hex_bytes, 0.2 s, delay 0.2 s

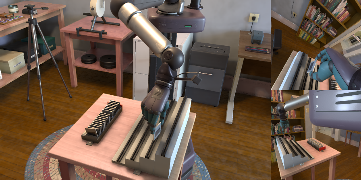R 84 554 696, 0 100 0, -54 0 -84, 29, tips 15 16 124, 15 76 125, 7 44 68, -9 40 60, -21 39 55. Base. Camera 720, 1 51 86, 100 -2 0

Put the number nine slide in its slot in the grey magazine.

5188118008017F1B48DAC800800800800800800800800800800800800800800800800800800
